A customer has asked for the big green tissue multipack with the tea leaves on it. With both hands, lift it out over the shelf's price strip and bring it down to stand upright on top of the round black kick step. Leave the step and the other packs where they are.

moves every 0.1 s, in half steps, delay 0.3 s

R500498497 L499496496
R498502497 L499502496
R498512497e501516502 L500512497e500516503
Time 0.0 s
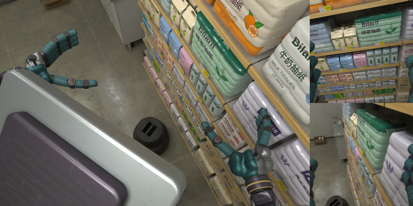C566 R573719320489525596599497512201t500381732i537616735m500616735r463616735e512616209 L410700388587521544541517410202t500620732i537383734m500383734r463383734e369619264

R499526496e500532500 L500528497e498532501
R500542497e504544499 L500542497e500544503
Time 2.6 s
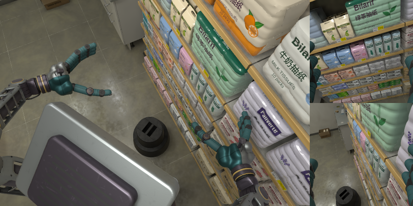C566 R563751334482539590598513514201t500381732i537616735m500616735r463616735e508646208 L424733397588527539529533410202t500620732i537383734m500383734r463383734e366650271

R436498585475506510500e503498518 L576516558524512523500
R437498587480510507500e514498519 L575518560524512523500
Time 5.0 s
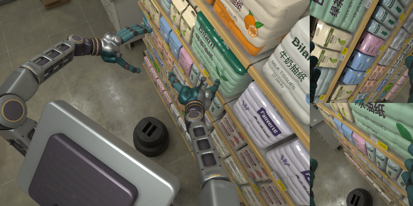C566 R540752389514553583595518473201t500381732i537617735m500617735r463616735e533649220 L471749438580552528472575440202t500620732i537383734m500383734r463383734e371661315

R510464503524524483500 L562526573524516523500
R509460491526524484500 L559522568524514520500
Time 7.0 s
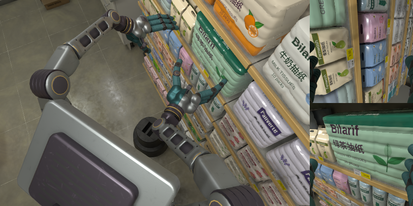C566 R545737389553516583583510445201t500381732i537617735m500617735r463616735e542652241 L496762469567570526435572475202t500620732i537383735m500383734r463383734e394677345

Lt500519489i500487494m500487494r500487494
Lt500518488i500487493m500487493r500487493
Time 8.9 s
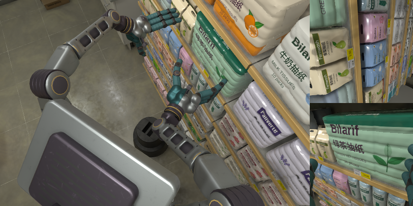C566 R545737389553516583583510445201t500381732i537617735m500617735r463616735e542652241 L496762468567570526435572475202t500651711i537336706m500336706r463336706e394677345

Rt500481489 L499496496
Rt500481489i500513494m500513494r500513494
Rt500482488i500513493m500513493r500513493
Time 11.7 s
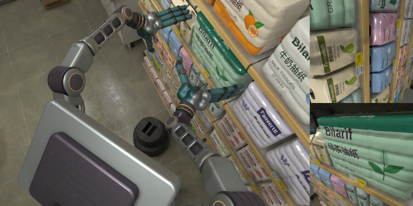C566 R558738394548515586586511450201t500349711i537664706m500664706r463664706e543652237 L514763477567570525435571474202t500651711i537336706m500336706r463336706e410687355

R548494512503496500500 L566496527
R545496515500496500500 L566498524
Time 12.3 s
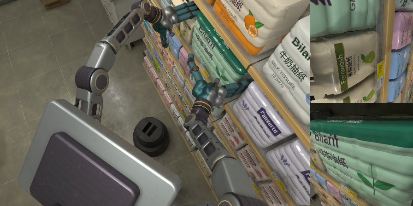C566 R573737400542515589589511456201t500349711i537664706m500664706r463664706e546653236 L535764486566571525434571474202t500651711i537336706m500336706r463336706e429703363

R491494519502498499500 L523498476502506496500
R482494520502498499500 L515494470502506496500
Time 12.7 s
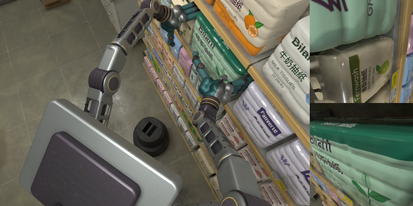C566 R577737404540515591590512459201t500349711i537664706m500664706r463664706e548655238 L544764486567570524434571476202t500651711i537336706m500336706r463336706e435707364

R479494525501496502500 L522498459506512501500
R478490528 L522494459507514503500
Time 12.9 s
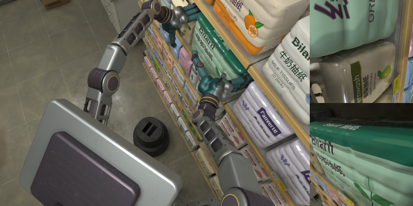C566 R576737406540514591590512458201t500349711i537666705m500665705r463666705e549655239 L546764483568569523435572476202t500651711i537336707m500336706r463336706e434705363

R475484527502492499500 L522486459510514503500
R476474522502490499500 L522474459512514503500
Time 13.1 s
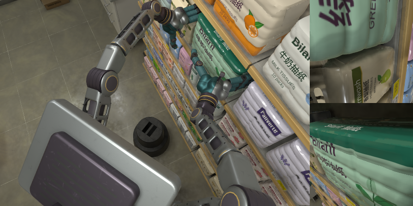C566 R575737407541514590590512457201t500349711i537668703m500667703r463668702e550656241 L547764480569569521435572475202t500651711i537336707m500336706r463336706e433705363

R478460518 L524462461516514506500
R481446514 L520448463
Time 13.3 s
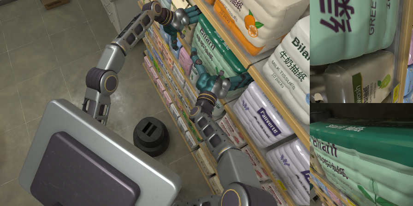C566 R575737409542514590589512456201t500349711i537670701m500669702r463670700e550656242 L548764478570569518436572474202t500651711i537336706m500336706r463336706e433704363

R483434510r500493506 L520438466
R483428507 L517432466
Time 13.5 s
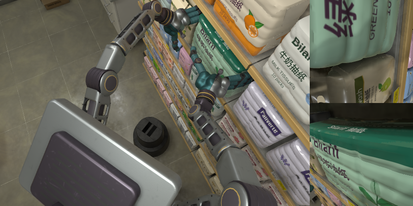C566 R574735409542514590589513456201t500349711i537670700m500670701r463671699e549655241 L549762476571569517436572473202t500651711i537337707m500336706r463336706e433703362

R479424505 L514428465
R467432502r500494506 L500436463
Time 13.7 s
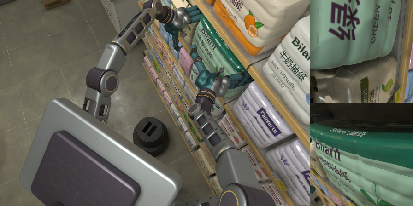C566 R574732409542514590589515456201t500349711i537670700m500670701r463672699e547654238 L550758475570569516436572472202t500651711i537339709m500336706r463336706e435703362

R454442498 L486448461
R435454492 L467462455
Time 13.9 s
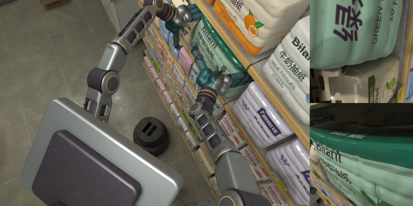C566 R575727408542514590588517456201t500349711i537670701m500670701r463670700e544653234 L550752474570570516436571472202t500651711i537341710m500336706r463336706e436701360

R421464486r500493507 L451470449
R407472480r500493506 L436476442
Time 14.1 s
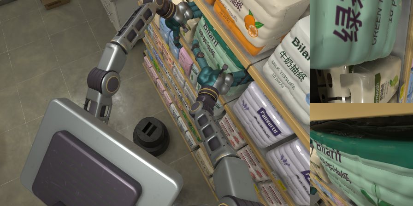C566 R573722407542514590588517456201t500349711i537670701m500670700r463672699e541651231 L549748472570570516436571471202t500651711i537340710m500336706r463336706e433698359

R402476477 L430480437e429428452
R400478478r500493507 L430482437e433436452
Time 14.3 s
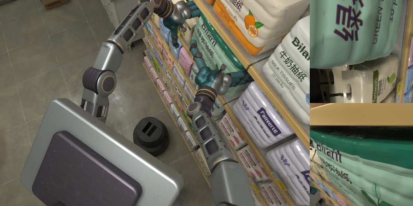C566 R568720404542514590588517456201t500349711i537670700m500671700r463673698e538650228 L545746470570570517436571472202t500651711i537340710m500336706r463336706e427691356

R403480478r500493506 L431486439e437446454
R404482480 L432486440e439450455
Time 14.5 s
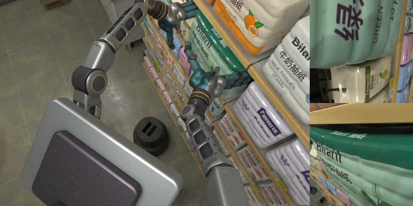C566 R560719400542514590588517456201t500349711i537670700m500670700r463671699e536650225 L537745466570569517436572472202t500651711i537341710m500336706r463336706e418684351

R404482480r500493507 L431488439e440454454
R404480480r500494506 L432486436e443458452
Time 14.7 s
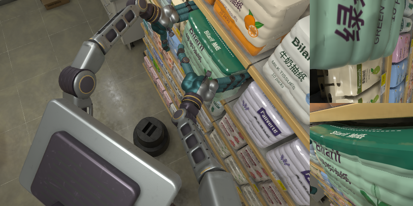C566 R552719396542514590588517456201t500349711i537670701m500670700r463672699e534649222 L528745462571569517437572472202t500651711i537341710m500336706r463336706e411678347

R406480479 L433486437e447464454
R414480480r500493507 L441486442e455468458
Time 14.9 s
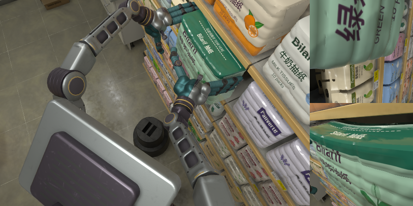C566 R544719392542514589588517456201t500349711i537670701m500670701r463670700e532649221 L520745458571569518437572473202t500651711i537341710m500336706r463336706e404674342

R426480486r500493506 L453486448
R443482496 L471490457
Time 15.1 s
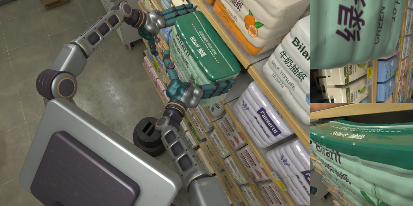C566 R535719388542514590588517456201t500349711i537670701m500670700r463673698e531649220 L511745454571568517437572473202t500651711i537341711m500336706r463336706e398670338

R461486504r500493506 L487490465
R475484510r500494506 L502490472
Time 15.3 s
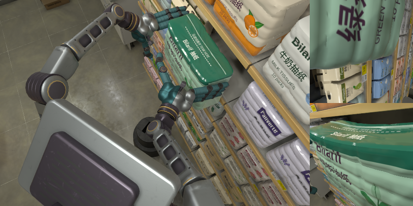C566 R528719385542514590588517456201t500349711i537670701m500670700r463673698e531648219 L504744451571568517437572473202t500651711i537341711m500336706r463336706e393668334

hold
hold
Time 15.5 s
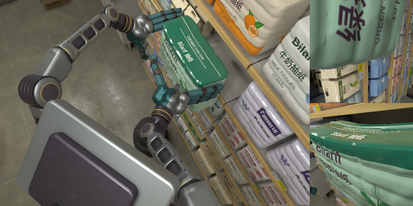C566 R523719383542514589588517456201t500349711i537670701m500670700r463670700e531648220 L500744449571568517437572473202t500651711i537341711m500336706r463336706e391667333

Rr500493506
Rr500493506
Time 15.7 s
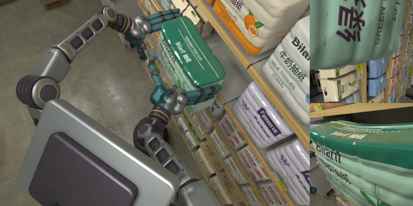C566 R522719383542514590588517456201t500349711i537670701m500670700r463672699e531648220 L499745448571569516436572472202t500651711i537341711m500336706r463336706e391667333

Rr500493506 L513486476521514505500
R487482512r500493506
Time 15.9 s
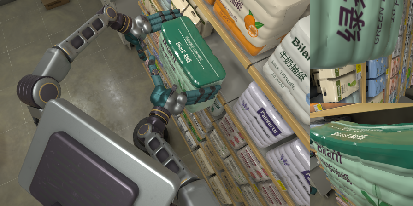C566 R523719383542514590588517456201t500349711i537670701m500670700r463673698e530648220 L499745448570569516436572472202t500651711i537341710m500336706r463336706e391667333

Rr500494506
R486482515 L512488479
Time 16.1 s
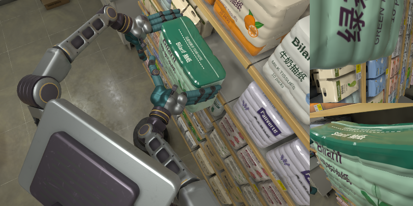C566 R523719383542514590588517456201t500349711i537670701m500670700r463670700e530648220 L499745448570569516436571472202t500651711i537341710m500336706r463336706e391667333

R476486522 L500492486
R463490531497484490500r500493506 L484494494522512504500
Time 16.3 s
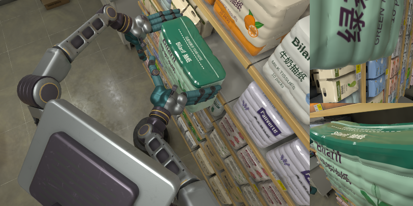C566 R522719383542514590588517456201t500349711i537670701m500670700r463670701e530648220 L499744448570569516436571472202t500651711i537341710m500336706r463336706e391667333

R444498545497482490500r500493506 L461504508522510504500
R431508555499482491500r500493506 L444514515521508505500
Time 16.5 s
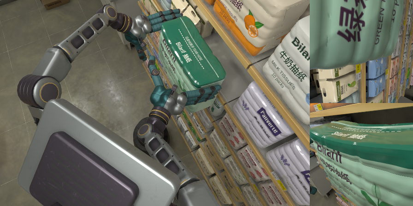C566 R522719383542514590588517456201t500349711i537670701m500670700r463673698e531648221 L499745448570570515436571472202t500651711i537341710m500336706r463336706e391667333

R422522559499480491500r500493506 L432528519521506505500
R420534560499478491500e538524615 L428540517521504505500
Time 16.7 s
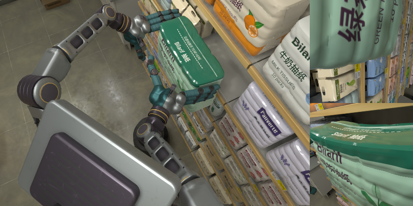C566 R520720385541514590589516457201t500349711i537670701m500670700r463671699e533649227 L495746450570569516436571472202t500651711i537341710m500336706r463336706e390668334

R422544553499476491500 L429552511521504505500
R429552546501476492500 L435558502522504506500
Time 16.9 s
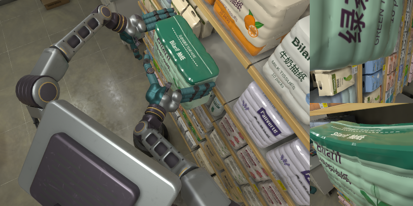C566 R513723389539515591589516458201t500349711i537670701m500670700r463670700e537650239 L488748454569570518436571470202t500651711i537340710m500336706r463336706e387669335

R434560538501474492500 L441568493522504506500
R439568532500474493500 L446572490523502508500
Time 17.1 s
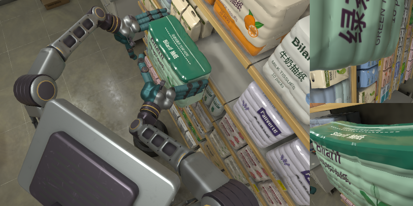C566 R506729395537515592591516461201t500349711i537669701m500670701r463670701e540653252 L478755458569569520438571468202t500651711i537340710m500336706r463336706e384671336

R444572528499476491500 L451578486521502509500
R450576526499476491500 L456580483520502510500
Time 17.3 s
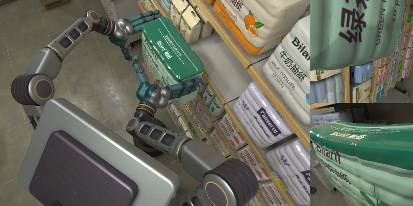C566 R500736398533515593592516464201t500349711i537669701m500670701r463670701e542657264 L470762461569569522439572466202t500651711i537340710m500336706r463336706e380672336

R453578524500474493500e524560591 L459584478520502510500
R457580519500474493500e526566587 L464586474520502510500
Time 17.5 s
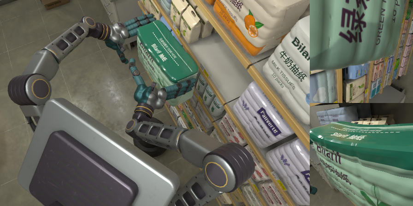C566 R495745400529515594593516468201t500349711i537669701m500670701r463670701e543662276 L463771462568569525441572464202t500651711i537340710m500336706r463336706e377674337

R459582515501476492500e521568584 L469588471520502510500
R459584512500476490500e514570578 L472590468520502510500
